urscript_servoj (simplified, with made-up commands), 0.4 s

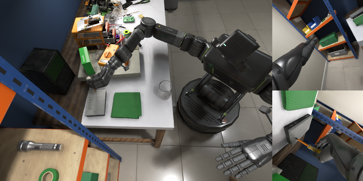R joints 143 68 -103 94 55 -36 -39, 756 -440 884, 76 -60 -27, 60 80 -10, 14, tips 16 31 124, 20 59 125, 4 60 124, -13 59 121, -27 58 110. L joints 137 74 -75 128 77 -63 42, 558 226 879, 39 -14 -91, -85 31 -42, 30, tips 56 -104 75, 27 -144 97, 5 -154 101, -18 -145 98, -39 -121 88. Torso joints 23. Camera 847 73 1530, -30 -42 -86, -74 67 -7
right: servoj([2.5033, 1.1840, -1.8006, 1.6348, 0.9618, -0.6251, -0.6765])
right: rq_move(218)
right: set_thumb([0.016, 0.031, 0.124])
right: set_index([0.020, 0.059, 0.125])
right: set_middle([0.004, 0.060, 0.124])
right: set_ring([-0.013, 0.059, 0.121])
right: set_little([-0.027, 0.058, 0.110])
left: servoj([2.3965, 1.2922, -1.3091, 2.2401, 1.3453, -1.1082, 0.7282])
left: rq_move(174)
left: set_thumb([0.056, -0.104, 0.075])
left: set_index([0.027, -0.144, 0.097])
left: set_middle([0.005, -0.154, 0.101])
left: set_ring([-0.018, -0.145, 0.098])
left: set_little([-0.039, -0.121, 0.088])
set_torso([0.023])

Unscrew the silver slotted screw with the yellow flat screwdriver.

right: servoj([2.4852, 1.0117, -1.7954, 1.6355, 0.6219, -1.0493, -0.2290])
right: rq_move(255)
right: set_thumb([0.018, 0.072, 0.103])
right: set_index([0.019, 0.030, 0.110])
right: set_middle([0.005, 0.050, 0.119])
right: set_ring([-0.011, 0.053, 0.118])
left: servoj([2.4056, 1.2913, -1.3029, 2.2392, 1.3530, -1.1154, 0.7265])
left: set_thumb([0.055, -0.103, 0.074])
left: set_middle([0.005, -0.155, 0.100])
left: set_little([-0.040, -0.123, 0.085])
set_torso([0.021])
